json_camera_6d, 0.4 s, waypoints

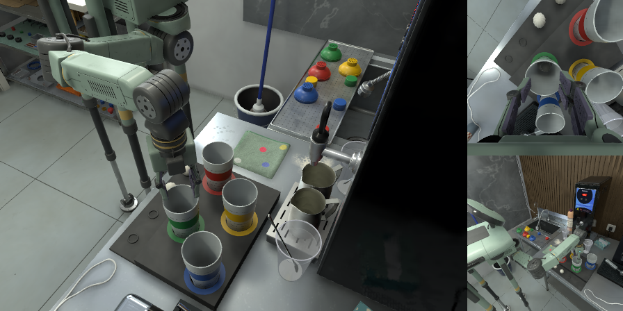R -116 71 749, 0 68 73, 96 -22 20, 52. Base. Camera 1578, 0 -68 -73
{"arm": {"position": [-0.116, 0.071, 0.749], "rotation": [-0.294, -0.697, 0.654, 0.956, -0.218, 0.197], "gripper": 0.052}, "base": [0.000, 0.000, 0.000]}

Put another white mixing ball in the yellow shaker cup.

{"arm": {"position": [-0.136, 0.030, 0.806], "rotation": [-0.293, -0.698, 0.653, 0.956, -0.217, 0.197], "gripper": 0.052}, "base": [0.000, 0.000, 0.000]}
